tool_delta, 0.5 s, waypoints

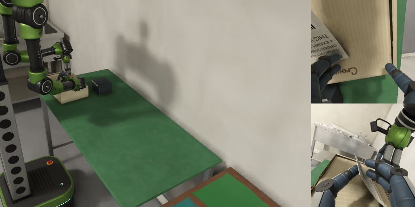R -592 925 1807, -52 0 85, 74 -49 45, 9, tips 0 -14 145, 12 12 146, -12 12 146. L -584 949 1922, -1 100 3, -42 -3 91, 86, tips 0 52 145, 12 -51 146, -12 -51 147. Base. Camera 1071, 4 52 85, 100 -9 0

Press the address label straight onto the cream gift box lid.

R501500506500500500499t500500500i500500500m500499500 L503508498499501499501t500500500i500500500m500500500 B500500500
